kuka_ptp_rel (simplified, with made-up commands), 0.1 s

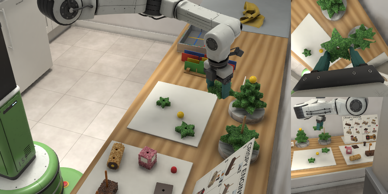R joints -62 78 90 87 -68 -88 96, 838 174 220, 8 15 -99, 86 -51 -1, 62. Torso joints 602. Base. Camera 972 -904 971, -29 75 -60, 93 36 0

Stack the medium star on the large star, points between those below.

PTP_REL {A1 3.91, A2 0.49, A3 -0.04, A4 -4.14, A5 -0.51, A6 0.86, A7 1.31}
GRIP(58.2)
